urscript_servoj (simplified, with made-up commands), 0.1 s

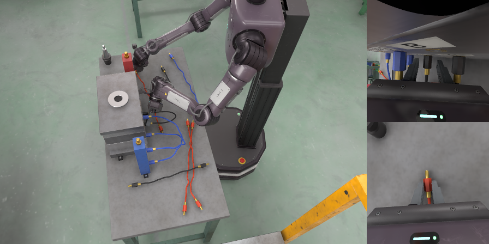R joints 34 9 -43 53 -9 -69 104, 626 -161 18, 32 -30 -90, -84 -53 -12, 16. L joints 29 24 -57 80 -35 -102 84, 499 233 64, 26 70 -66, 18 -71 -68, 38. Torso joints 753. Base. Camera 300 1028 1348, 1 -53 -85, -100 -5 1
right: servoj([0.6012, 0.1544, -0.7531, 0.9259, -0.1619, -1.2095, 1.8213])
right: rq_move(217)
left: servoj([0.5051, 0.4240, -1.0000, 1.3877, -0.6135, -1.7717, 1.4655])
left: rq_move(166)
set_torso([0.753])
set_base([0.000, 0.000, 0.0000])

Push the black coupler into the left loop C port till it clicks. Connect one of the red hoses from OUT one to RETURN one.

right: servoj([0.5998, 0.1612, -0.7470, 0.9349, -0.1719, -1.2074, 1.8121])
right: rq_move(254)
left: servoj([0.5070, 0.4248, -1.0073, 1.3934, -0.6125, -1.7773, 1.4691])
set_base([0.000, 0.000, -0.0001])
